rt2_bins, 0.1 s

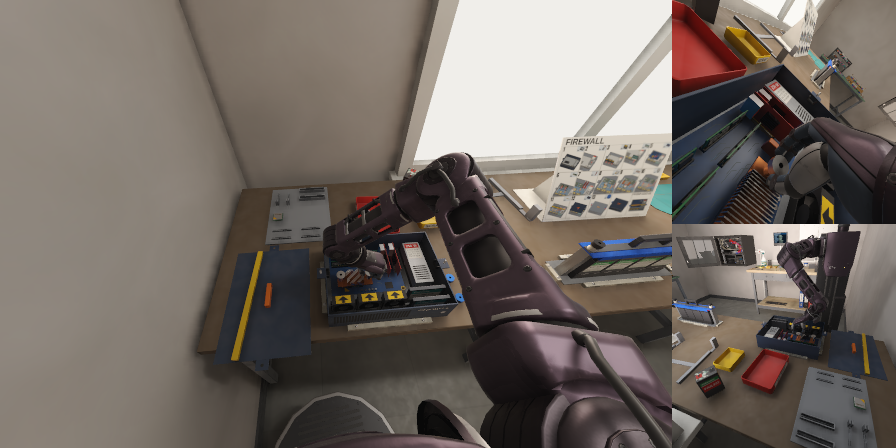R 447 -186 60, 0 -1 -100, -8 -100 1, 23, tips 13 22 105, 20 57 105, 5 57 106, -9 34 55, -18 33 50. Base. Head -12 48. Camera 129 -18 653, 65 -14 -74, -21 -98 0

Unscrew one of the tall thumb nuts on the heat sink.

0 128 128 128 128 128 128 196 128 125 127 128 130 128 128 128 128 128 128 128 128 128 128 128 128 128 128 128
